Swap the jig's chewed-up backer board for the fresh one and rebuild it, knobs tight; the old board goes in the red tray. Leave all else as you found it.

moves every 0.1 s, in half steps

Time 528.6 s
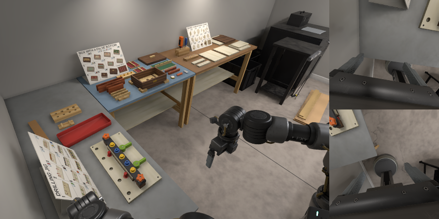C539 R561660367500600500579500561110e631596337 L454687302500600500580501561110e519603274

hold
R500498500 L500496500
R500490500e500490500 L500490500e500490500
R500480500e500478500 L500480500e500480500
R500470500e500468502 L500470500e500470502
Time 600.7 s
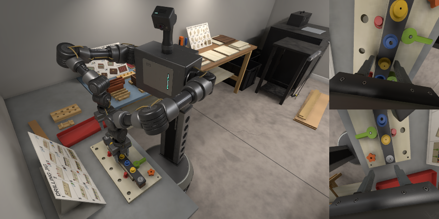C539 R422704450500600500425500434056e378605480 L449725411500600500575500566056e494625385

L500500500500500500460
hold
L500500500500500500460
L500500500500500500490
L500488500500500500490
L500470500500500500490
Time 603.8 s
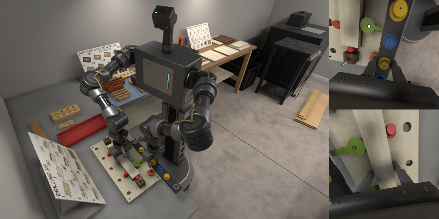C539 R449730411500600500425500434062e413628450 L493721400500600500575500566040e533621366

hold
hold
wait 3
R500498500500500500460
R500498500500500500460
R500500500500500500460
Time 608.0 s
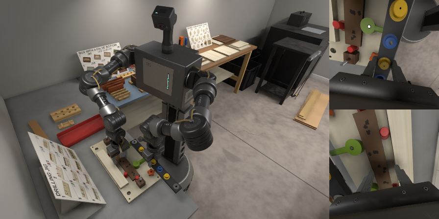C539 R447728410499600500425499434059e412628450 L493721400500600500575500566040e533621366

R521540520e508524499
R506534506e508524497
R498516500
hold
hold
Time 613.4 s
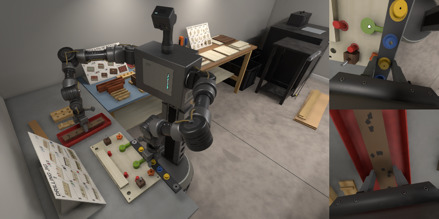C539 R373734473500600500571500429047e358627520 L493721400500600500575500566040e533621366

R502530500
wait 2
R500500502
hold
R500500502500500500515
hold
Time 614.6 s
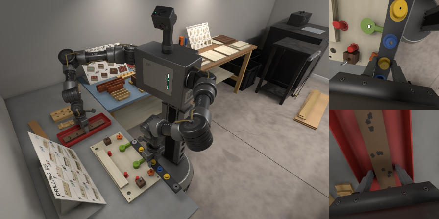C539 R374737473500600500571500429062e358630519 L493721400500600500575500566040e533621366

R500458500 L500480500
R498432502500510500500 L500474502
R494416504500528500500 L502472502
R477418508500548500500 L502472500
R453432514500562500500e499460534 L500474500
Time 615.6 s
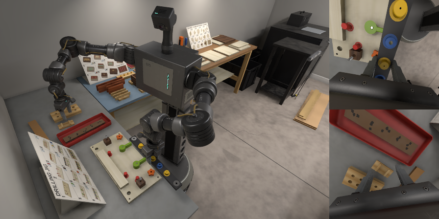C539 R346710482500600500488500401062e357617536 L493713400500600500575500566040e534615366

R405478531500568500500 L502496500
R405480531500566502500e500496498
R406480529500564502500e501492492
R416482524500556502500
R438488519500544500500
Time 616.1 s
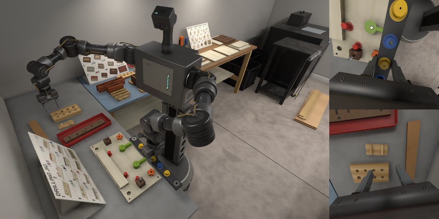C539 R322705489500600499436500424062e357616536 L493713400500600500575500566040e534616366

R461492513500528500500
R483496507502512502500
hold
hold
B501500500
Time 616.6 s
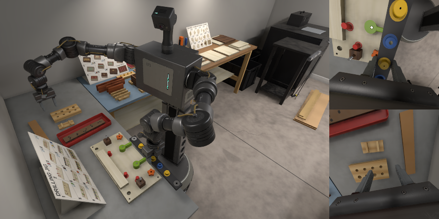C539 R318704490500600500429500430062e357616533 L493713400500600500575500566040e534615366

B509500500
B524500500
B539500502
B548500504
B550501504
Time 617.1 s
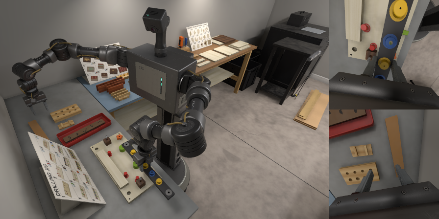C539 R307704476500600500429500430062e348616522 L482713386500600500575500566040e524615354

B546501503
B535500501
B518500498
hold
hold
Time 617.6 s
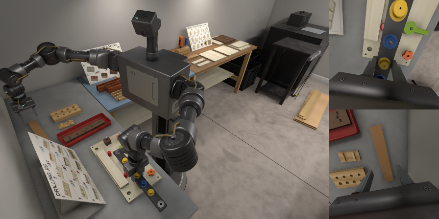C539 R300704465500600500429500429062e339616509 L475713376500600500575500566040e516615342

hold
hold
hold
hold
hold
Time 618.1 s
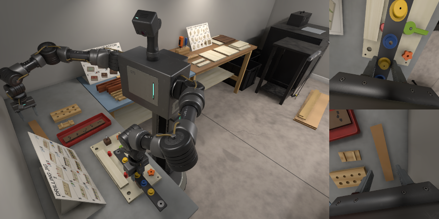C539 R300704466500600500429500429062e339616509 L475713376500600500575500566040e516615342

hold
hold
R500504500
R498528500
R498554502
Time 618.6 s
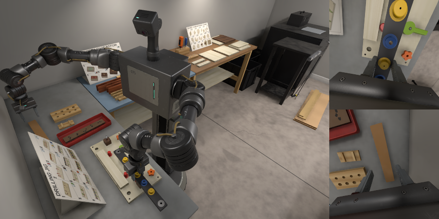C539 R300706466500600500429500429062e339617509 L475713376500600500575500566040e516615342

R498578504500498500500
R496594504
R496598502
R498592502
R500576502
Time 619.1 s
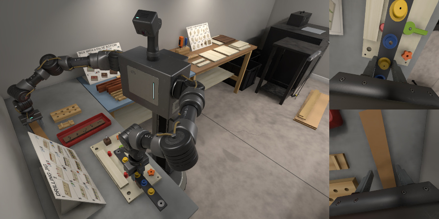C539 R299733467500600501430501429062e339632504 L475713377500600500575500566040e516615342

R500554502
R500526500
hold
hold
hold
R502500502500500500460
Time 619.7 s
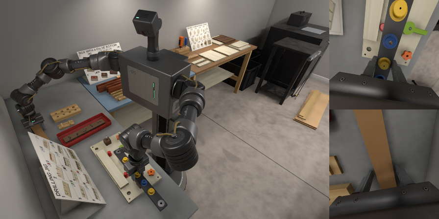C539 R299738467500600500430500429062e340637502 L475713377500600500575500566040e516615342

R500500502500500500460
R500500502500500500460
R500500500500500500460
R502496500500500500490
R502474500500500500490
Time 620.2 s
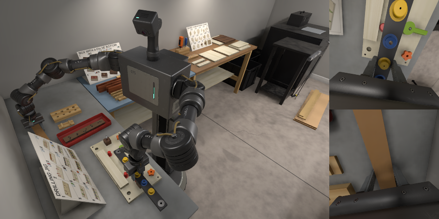C539 R299737467500600500430500429048e340637502 L475713377500600500575500566040e516615342

R500448502500500500490
R500424500e496448520
R504408502e494440524
R511408509e497444534
R519418517e499450544
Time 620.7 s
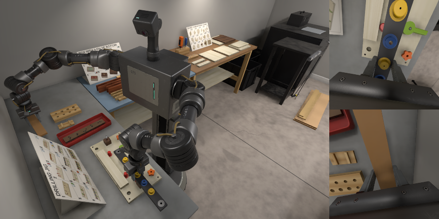C539 R301716468499600500430500429047e339624509 L475713376500600500575500566040e516616342

R524446522
R528474524
R519492515
hold
hold
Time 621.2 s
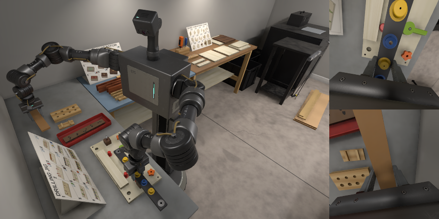C539 R305711472500600500430500429047e339619517 L475713377500600500575500566040e516615342

hold
hold
B496500500
B484500500
B468500500
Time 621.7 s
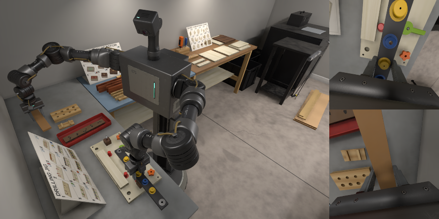C539 R307712474500600501430501429047e341619519 L477714379500600500575499566040e518615344

B456500500
B450500500
R507492511498500502500 B451500500
B458500500
B473500500
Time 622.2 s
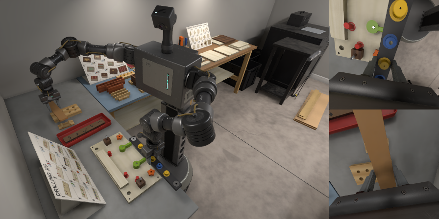C539 R323710495499600499430499429047e355619539 L493713401500600499575501566040e533615364

B488500500
hold
hold
hold
hold
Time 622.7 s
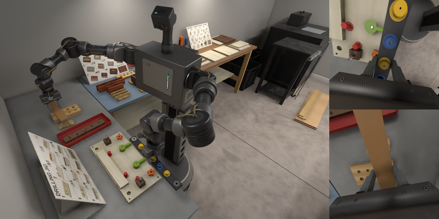C539 R323711495500600500430500429047e357619541 L493713400500600500575500566040e534615366

hold
hold
hold
R525500482
R557498464
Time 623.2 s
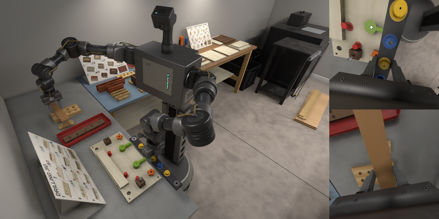C539 R327711493499600500430500429047e357619541 L493713400500600500575500566040e534615366

R578498450500502500500
R589498441
R595500437
R595500437e501496454
R593498439500502498500e502494448
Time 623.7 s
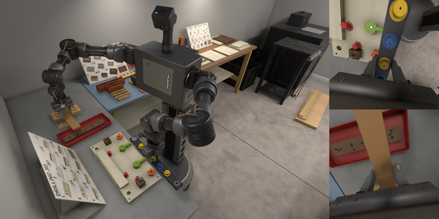C539 R351711476499600500429500429047e357619534 L493713400500600500575500566040e534615366

R593498439e505498440
R595498437500502500500e507496432
R595500437e512484423
R593500437e516484419
R593500439500502498500e520494419
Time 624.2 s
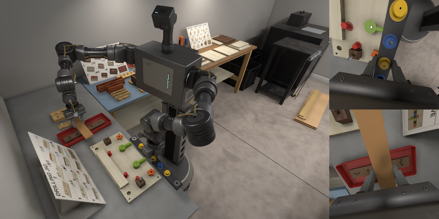C539 R376711459499600501428500431047e360617514 L493713400500600500575500566040e534615366

R595498439e526502416
R593498437e531502414
R591500439498502500500e537502415
R593500437e545500411
R595498439e557486406
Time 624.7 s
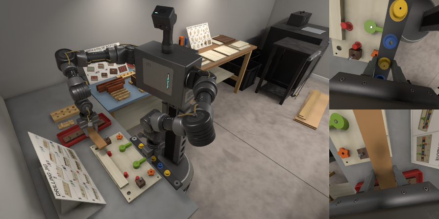C539 R402712442500600500427500432047e369617490 L493713401500600500575500566040e534615366

R595498437500500500500e561486408
R593498437500502500500e562496416
R593500439e566506423
R593500439e576506424
R593498439500502500500
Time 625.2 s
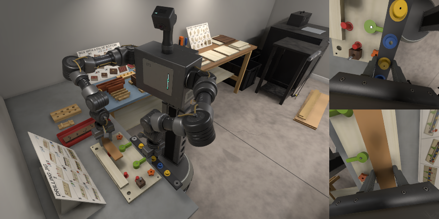C539 R427712425499600501426500433047e388617467 L493713400500600500575500566040e534615366

R593498439
R591502441498502500500
R576528450
R559554462
R532562480
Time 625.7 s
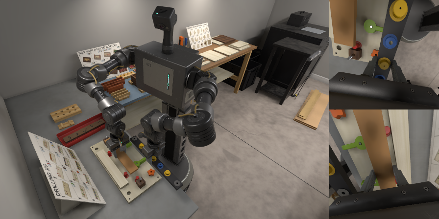C539 R447719411500600501425500434047e409623452 L494713400500600500575500566040e534615366

R508556495
R498534500e506518496
R498510502
hold
hold
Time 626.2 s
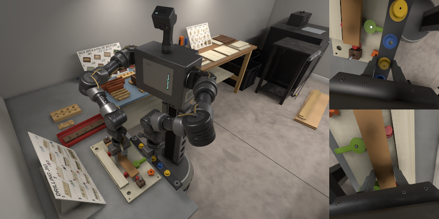C539 R448725411500600500425500434047e411628451 L493713401500600500575500566040e534615366

hold
hold
hold
hold
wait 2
R500500502
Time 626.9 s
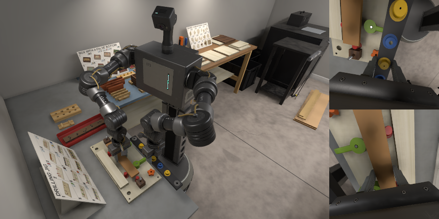C539 R447725411500600500425500434047e411628451 L493713400500600500575500566040e534615366

R502502504
R504506506
R502508504
R502508502
R500508500
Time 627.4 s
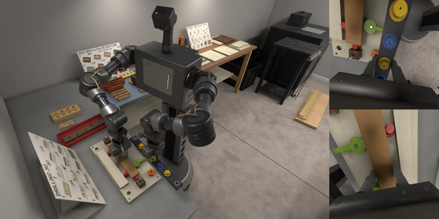C539 R448727412500600500425500434047e411630451 L493713400500600500575500566040e534615366

R500510500
R500510500
R502510502
R502510502
R500510500
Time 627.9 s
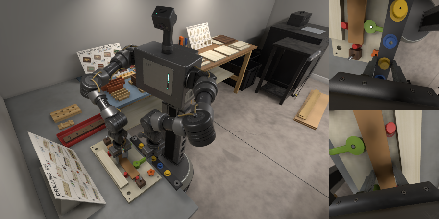C539 R448731412500600500425500434047e412632451 L493713400500600500575500566040e534615366

R500510500
R500510500
R500508500
R500508502
R502506502
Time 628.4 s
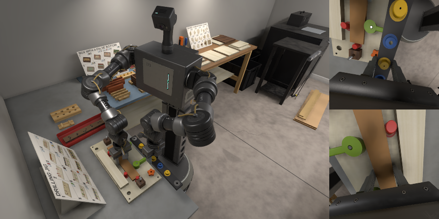C539 R448733412500600500425500434048e412634451 L493713400500600500575500566040e534615366

hold
hold
R500500500500500500513
hold
hold
R500500502
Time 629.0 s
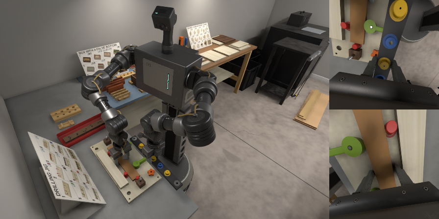C539 R448733411500600500425500434060e412634451 L493713400500600500575500566040e534615366

R498484500
R496456498
R479448482
R449466456
R438486445
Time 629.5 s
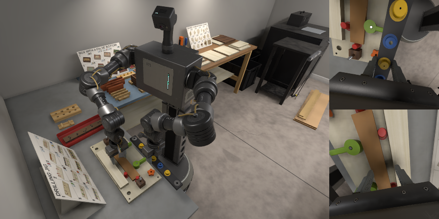C539 R443725407500600500425500434060e411629451 L494713401500600500575500566040e534615366

R445496452
R466500469
R485500487
hold
hold
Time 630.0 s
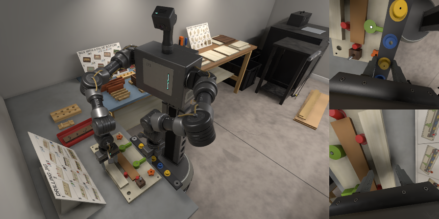C539 R435725399500600500425500434060e413629450 L494713401500600500575500566040e534615366

hold
hold
R500518502e504508498
R500536502e510518495
R502538502e510524497
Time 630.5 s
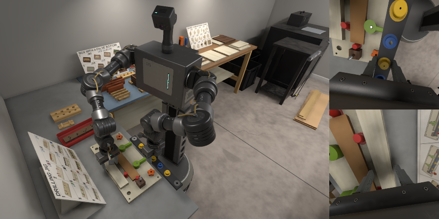C539 R435729400500600500425500434060e414631450 L493713401500600500575500566040e534615366

R502530500
R500518500
hold
hold
R500498502
R500498502500500500460
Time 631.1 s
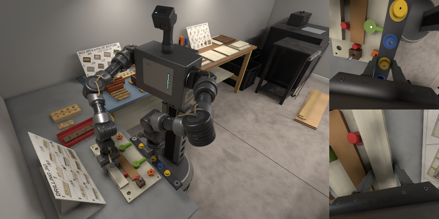C539 R435733400500600500425500434060e415634449 L493713401500600500575500566040e534615366

R500500502500502500460
R500500500500502500460
R500500500500500500460
R500498500500500500490
R500498502500500500490
R500494502500500500490
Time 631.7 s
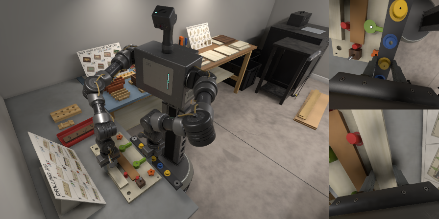C539 R435733399500600500424500435048e415634449 L493713400500600500575500566040e534615366

R500474502
R504454504
R519444517
R536448533
R551468546
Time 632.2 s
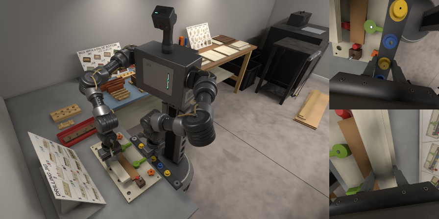C539 R438724402500600500424500435048e411627451 L493713400500600500575500566040e534615366

R556492552
R543512541e500506500
R524520524
R511514511
hold
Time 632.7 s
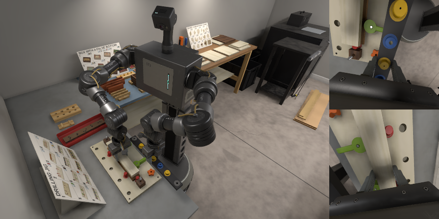C539 R448724412500600500424500435048e411628451 L493713400500600500575500566040e534615366

hold
hold
hold
R500500500
R500504500
R500508502
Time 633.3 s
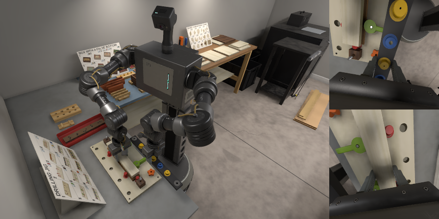C539 R448725412500600500424500435048e411628451 L493713400500600500575500566040e534615366

R500508502
R500508500
R502508500
R502510500
R500510500
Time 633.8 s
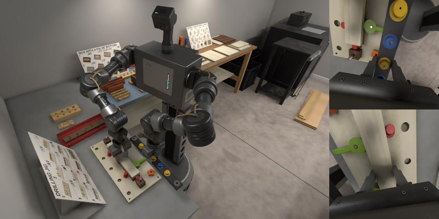C539 R448728412500600500424500435048e412630451 L493713400500600500575500566040e534615366

R500508500
R502508500
R502508500
hold
R500500502
hold
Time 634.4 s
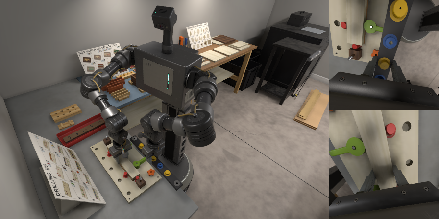C539 R448730411500600500424500435048e412632451 L493713400500600500575500566040e534615366

hold
hold
hold
R500500500500500500511
hold
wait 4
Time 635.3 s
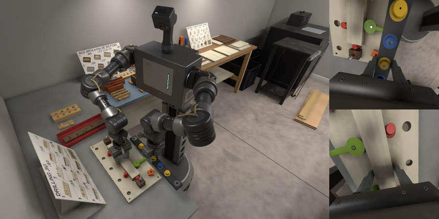C539 R448730411500600500424500435059e412632451 L493713400500600500575500566040e534615366

R500482502
R500454502
R500432500500486500500
R502428502500460500500
R502436504500434500500e500434502
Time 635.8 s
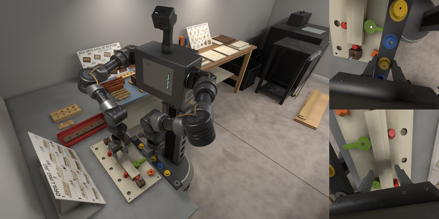C539 R448718411500600500434500425059e410623451 L493713401500600500575500566040e534615366

R498450506500412500500e500438504
R495462510500400500500e500446506
R493468516500396500500e499448508
R490474521502396500500
R490478525502396500500
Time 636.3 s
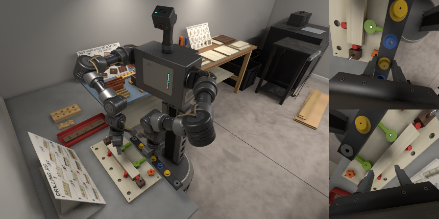C539 R447708415499600500519500402059e410608453 L493713400500600500575500566040e534615366

R488482529500396500500 L492496503
R485486533500396500500 L473496508
R481490539500394500500e487460519 L455496513
R479494543500396500500e487462519 L441496516
R479496545502396500500e482468521 L431496517
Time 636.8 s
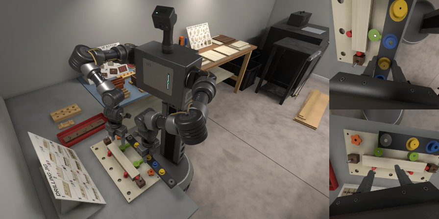C539 R443704424499600500592501462059e406598458 L485713403500600500575500566040e526616368

R480498547502396500500e482474521 L428496519
R480500547502394500500e480476521 L428498519
R481500545500394500500e485476519 L426496518
R481502545500396498500 L426496518
R480502547502396500500e468500522 L428496519
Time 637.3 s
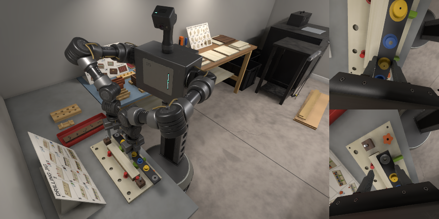C539 R437704436500600500583501556059e402591463 L465714407500600500575500566040e509616376

R480500547502396500500 L431496517
R481500545502396500500e468502524 L437496515
R481500545500396500500e464510525 L449498512
R480502547500396500500 L463502509
R483500541502406500500e464510525 L480502504
